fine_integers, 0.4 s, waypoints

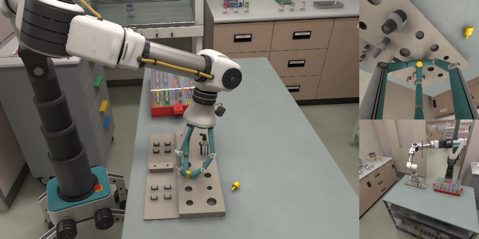R 354 -610 36, -30 -15 -94, -10 -98 19, 10, tips 0 -13 199, 12 8 199, -7 4 199. Base. Camera 151 -1183 629, 26 78 -57, 94 -34 -4
35433,-61032,3619,29271,-1900,-4349,1039,0,-1310,19896,1198,756,19936,-663,354,19933,0,0,0

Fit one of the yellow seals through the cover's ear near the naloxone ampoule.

36285,-60096,10008,29464,-1489,-4196,0,0,-807,19739,384,255,19664,-6,-4,19681,-1,-9,1
